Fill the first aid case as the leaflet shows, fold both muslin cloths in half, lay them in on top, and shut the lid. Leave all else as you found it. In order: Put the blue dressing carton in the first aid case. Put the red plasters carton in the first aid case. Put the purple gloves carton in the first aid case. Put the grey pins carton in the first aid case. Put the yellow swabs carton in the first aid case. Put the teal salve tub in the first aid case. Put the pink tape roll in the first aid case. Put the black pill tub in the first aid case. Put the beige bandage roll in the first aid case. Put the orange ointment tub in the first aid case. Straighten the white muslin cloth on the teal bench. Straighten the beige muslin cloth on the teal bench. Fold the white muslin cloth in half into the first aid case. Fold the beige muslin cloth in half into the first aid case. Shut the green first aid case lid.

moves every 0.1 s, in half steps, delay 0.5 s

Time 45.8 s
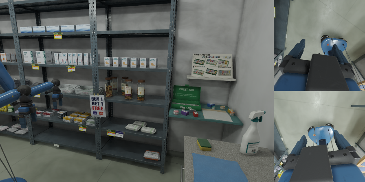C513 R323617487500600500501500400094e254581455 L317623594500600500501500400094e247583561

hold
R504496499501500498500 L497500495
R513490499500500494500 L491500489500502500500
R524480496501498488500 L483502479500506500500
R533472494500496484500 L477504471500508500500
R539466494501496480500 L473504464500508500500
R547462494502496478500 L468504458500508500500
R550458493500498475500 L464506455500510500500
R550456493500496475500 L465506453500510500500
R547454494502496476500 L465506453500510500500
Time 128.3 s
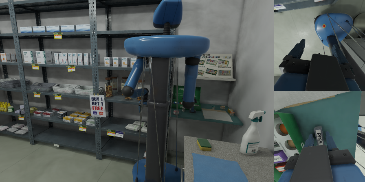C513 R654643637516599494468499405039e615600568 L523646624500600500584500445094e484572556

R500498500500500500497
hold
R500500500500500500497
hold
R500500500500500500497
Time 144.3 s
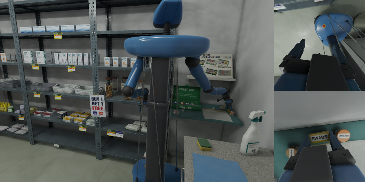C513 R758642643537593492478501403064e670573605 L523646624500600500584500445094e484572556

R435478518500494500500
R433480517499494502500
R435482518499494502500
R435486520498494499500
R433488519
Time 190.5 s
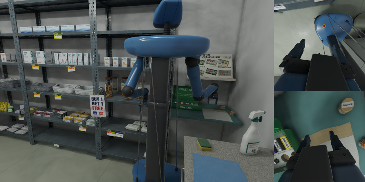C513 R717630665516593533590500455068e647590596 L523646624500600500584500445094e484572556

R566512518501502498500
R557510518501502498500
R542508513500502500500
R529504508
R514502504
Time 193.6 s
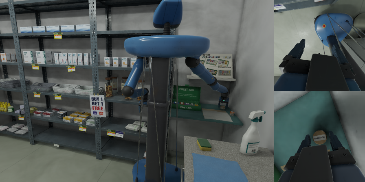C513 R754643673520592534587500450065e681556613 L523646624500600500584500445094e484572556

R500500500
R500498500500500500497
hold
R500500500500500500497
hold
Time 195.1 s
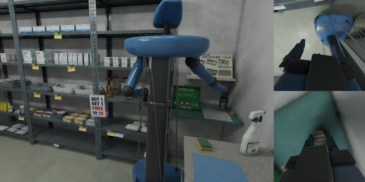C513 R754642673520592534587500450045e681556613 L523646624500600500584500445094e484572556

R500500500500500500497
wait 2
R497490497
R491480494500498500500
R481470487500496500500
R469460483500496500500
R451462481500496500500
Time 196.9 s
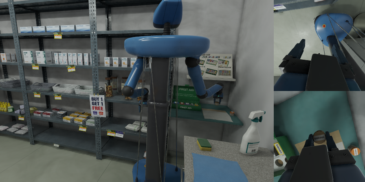C513 R729627665518592535590500456042e656585599 L523646624500600500584500445094e484572556

R420496497500494500500
R420494497500496500500
R422496498499496502500
R422498504499494502500
R421500508500494500500
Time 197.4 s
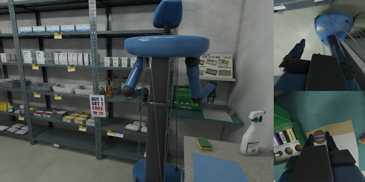C513 R708624662516592536592500461042e642593592 L523646624500600500584500445094e484572556

R423502510500494500500
R422504512
R424506515501496502500
R428510514502494501500
R439520510500496500500
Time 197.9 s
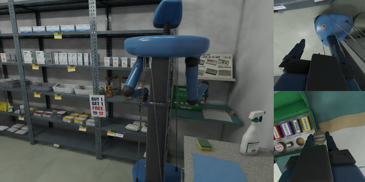C513 R686623662514592537594500465042e630598586 L523646624500600500584500445094e484572556

R453528506
R468528504
R479522503
R489518501
R498518499
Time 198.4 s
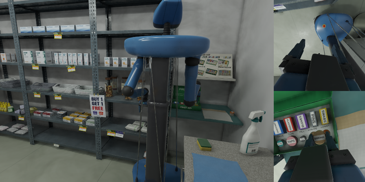C513 R665625666513592537595499469042e621599579 L523646624500600500584500445094e484572556

R500516500
R500516500
R500514500
R500510500
R500506500
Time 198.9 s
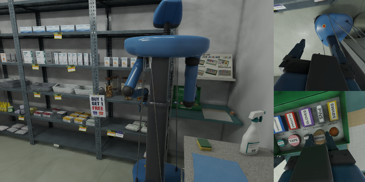C513 R659632666512592537595500469042e618600576 L523646624500600500584500445094e484572556

R500504500
hold
hold
hold
hold
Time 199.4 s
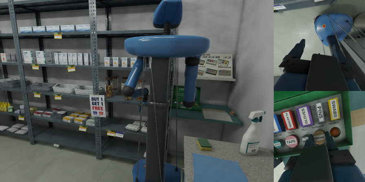C513 R659635666512592537595500469042e618600575 L523646624500600500584500445094e484572556

R500502500
R500504500
R500508500
R500508500
R500510500
R500510500
R498510499
R499510498
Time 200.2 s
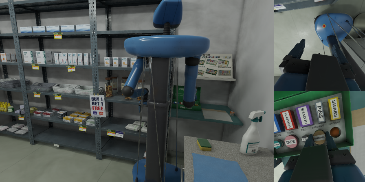C513 R659636666512592537595500469042e618600574 L523646624500600500584500445094e484572556

R501512498
R500512500
hold
hold
R500502500500500500508
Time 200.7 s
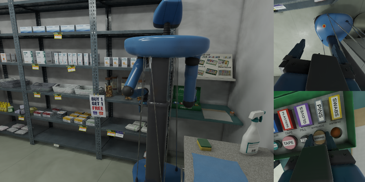C513 R659639666512592537595500469042e617600574 L523646624500600500584500445094e484572556

hold
hold
hold
hold
hold
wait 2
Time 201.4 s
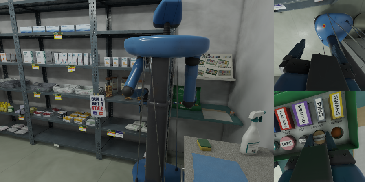C513 R659641666512592537595500469042e617600573 L523646624500600500584500445094e484572556

hold
hold
R500498500
R500492500
R499482502
R499474502
R500474500
R501482498
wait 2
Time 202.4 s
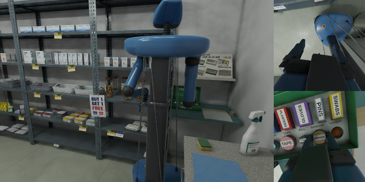C513 R659641666512592537595500469050e617600573 L523646624500600500584500445094e484572556

hold
R504488501500502500500
R509476498500506500500
R516468494500510500500
R523468490500514500503
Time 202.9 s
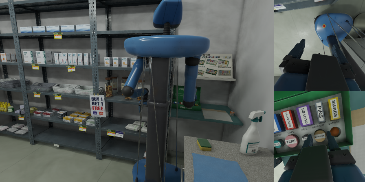C513 R659636666512592537595500469050e618600574 L523646624500600500584500445094e484572556

R536476483500522500500
R546488475499526502505
R551496472499528502500
R551498472498530499500
R551498472498532499500
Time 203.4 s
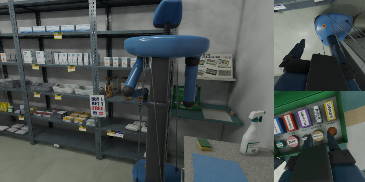C513 R661630665514592536593500464050e618600575 L523646624500600500584500445094e484572556

R551498472500530500504
R552498470500530500500
R552498470498530499500
R552498470498530499500
R553498473500530500500
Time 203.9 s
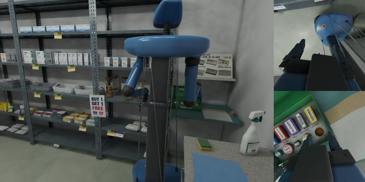C513 R674628658522592531581500441055e620600577 L523646624500600500584500445094e484572556

R554500475500530500500
R554504475498530501503
R554504475498530501500
R556504476500530500500
R556506478500530500500
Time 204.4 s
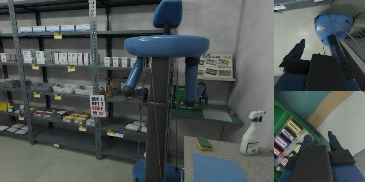C513 R687627651529593524563500422059e622599579 L523646624500600500584500445094e484572556

R554504477500530500500
R554504477500530500500
R554504477499530502500
R556504478499530502500
R556504476500530500500
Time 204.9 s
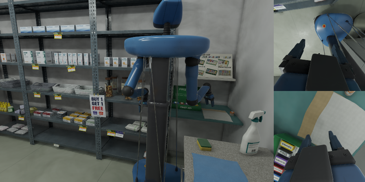C513 R704629644534593514536501407062e628598583 L523646624500600500584500445094e484572556

R554504477500530500500
R554504477499528502500
R558506476499528502500
R560508477500526500500
R564508476500524500500
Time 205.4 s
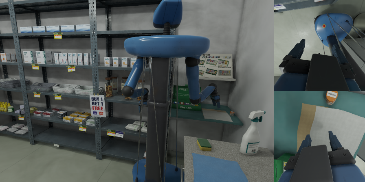C513 R719630637535594503507501400062e637596587 L523646624500600500584500445094e484572556

R568510477499520502500
R566510478499516502500
R559510481500514500500
R545506485500512500500
R529504491500508500500
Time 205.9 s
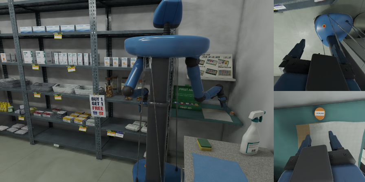C513 R735632631533594494481500402062e648591592 L523646624500600500584500445094e484572556

R514500495
hold
R500498500
hold
hold
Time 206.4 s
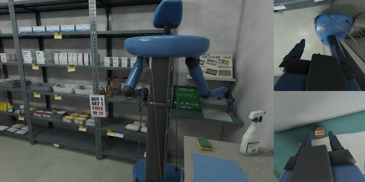C513 R751635626530595489467500406062e662584595 L523646624500600500584500445094e484572556

R502504499
R505508497
R505508495
R503508497
R501514498
R500522500
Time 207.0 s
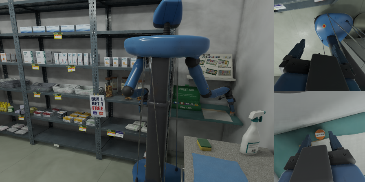C513 R752635625531595489466500406062e663583595 L523646624500600500584500445094e484572556

R500524500
R500518500
R500512500
R500510500
hold
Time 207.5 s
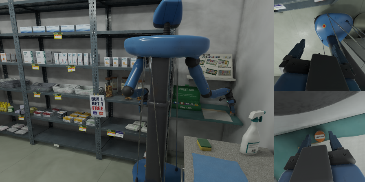C513 R753638625531595489466500406062e664582595 L523646624500600500584500445094e484572556

hold
R498500499500500500497
hold
hold
hold
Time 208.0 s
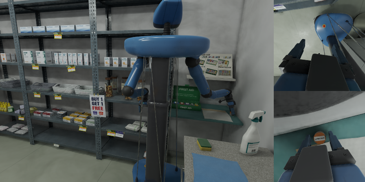C513 R753643625531595489466500406062e664582595 L523646624500600500584500445094e484572556

R500500500500500500497
hold
R500498500500500500497
hold
R500500500500500500497
R500500500
R500500500500500500497
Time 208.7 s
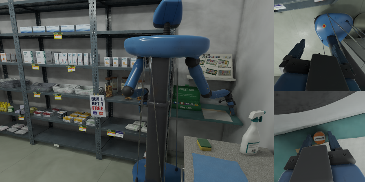C513 R753643625531595489466500406056e664582595 L523646624500600500584500445094e484572556

hold
R500498500500500500497
hold
R500500500500500500497
hold
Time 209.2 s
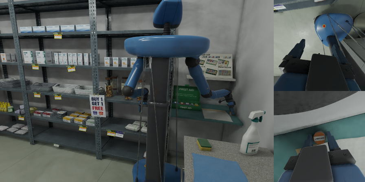C513 R753643625531595489466500406050e664582595 L523646624500600500584500445094e484572556

R500500500500500500497
hold
R500498500500500500497
hold
hold
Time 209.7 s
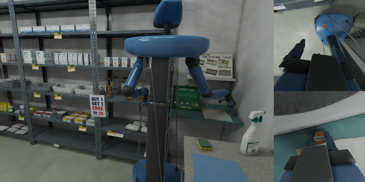C513 R753643625531595489466500406041e664582595 L523646624500600500584500445094e484572556

R500500500500500500497
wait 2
R496488501500496500500
R493476502500494500500
R489466503500490500500
R484460506500486500500
R474466512500480500500
R467476516500474500500
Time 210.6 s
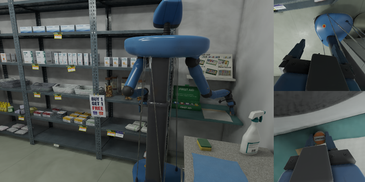C513 R753643625531595489467500406039e664582595 L523646624500600500584500445094e484572556

R462482519500472500500
R459484520500472500500
R457486520500470500500
R457488520500470500500
R459488520500472500500
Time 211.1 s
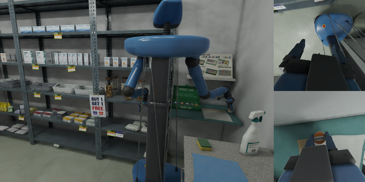C513 R748634627532595494480500402039e660585594 L523646624500600500584500445094e484572556

R459488520500472500500
R457488520500472500500
R457486520500472500500
R457486520499470502500
R459488520499470502500
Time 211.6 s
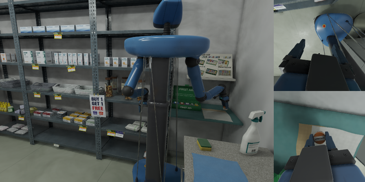C513 R737630632533594503509500400039e651590591 L523646624500600500584500445094e484572556

R457492522500472500500
R456494523500472500500
R456494525500470500500
R456494525500470500500
R454496525500472500500
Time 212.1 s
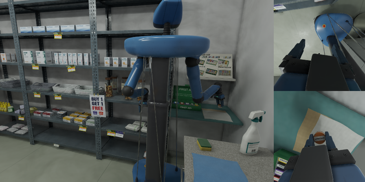C513 R725626638531594512536500407039e644594589 L523646624500600500584500445094e484572556

R454498523500472500500
R454496525499470502500
R454496525499470502500
R456496525502472501500
R456498523502472501500
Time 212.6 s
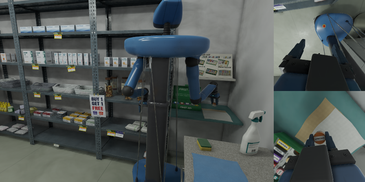C513 R713624644527594519560499420039e638596587 L523646624500600500584500445094e484572556

R454496525500472500500
R450498526500472500500
R443500526500472500500
R435502526500474500500
R431504525500476500500
